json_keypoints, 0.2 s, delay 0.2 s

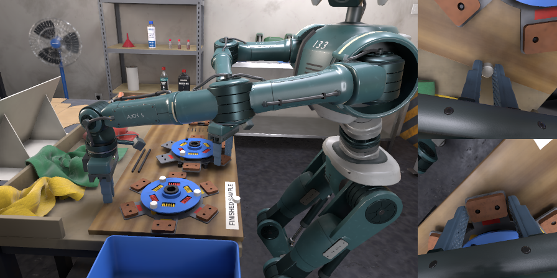R 357 53 45, 0 1 -100, 49 87 1, 56. L 641 257 28, 1 0 -100, -17 99 -1, 16. Base. Camera 366 847 455, 4 -91 -40, -100 -5 2
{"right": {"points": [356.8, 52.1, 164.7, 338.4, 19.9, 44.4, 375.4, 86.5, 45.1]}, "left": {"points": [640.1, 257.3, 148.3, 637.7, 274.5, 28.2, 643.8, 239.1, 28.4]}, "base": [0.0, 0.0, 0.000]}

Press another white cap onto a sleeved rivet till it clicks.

{"right": {"points": [359.1, 39.8, 190.4, 341.1, 7.5, 70.0, 377.3, 74.6, 70.8]}, "left": {"points": [638.3, 253.2, 155.8, 637.2, 262.6, 35.7, 640.7, 242.9, 35.8]}, "base": [0.0, -0.2, 0.000]}
